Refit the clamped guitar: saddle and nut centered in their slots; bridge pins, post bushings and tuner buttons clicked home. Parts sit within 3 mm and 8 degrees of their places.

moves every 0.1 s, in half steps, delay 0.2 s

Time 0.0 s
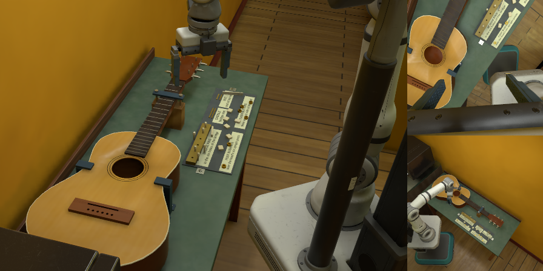C538 R506656500500600500592500538110e594585472

hold
B500500496
B500500487
B500500473
B500500455
R501500503 B500500439
R501500503 B500500424
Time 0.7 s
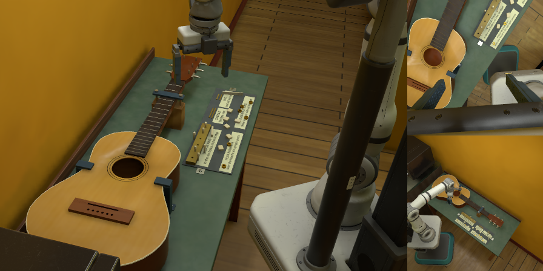C538 R507656504500600499594500535110e595585473

B499500412
B499500401
B499500391
R502500500500502500500 B500500385
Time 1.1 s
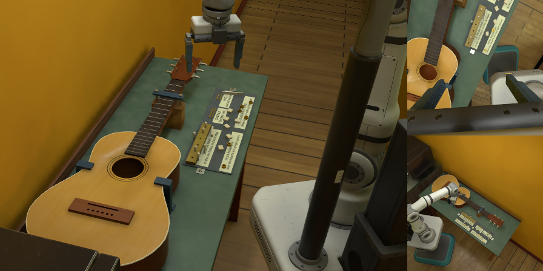C538 R516656519500600499598500520110e597585474

B500500382
R502500502 B499501384
B499500393
B501498403
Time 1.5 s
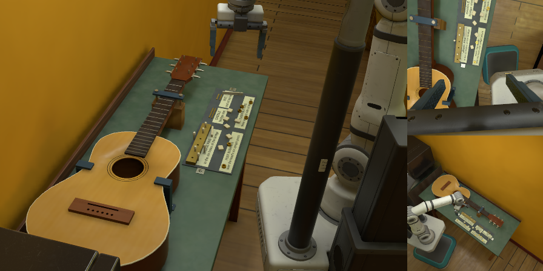C538 R532656537500600499600500496110e601585475

B499499414
B499499428
R498500498 B501497446
R502500502500498500500 B501498463
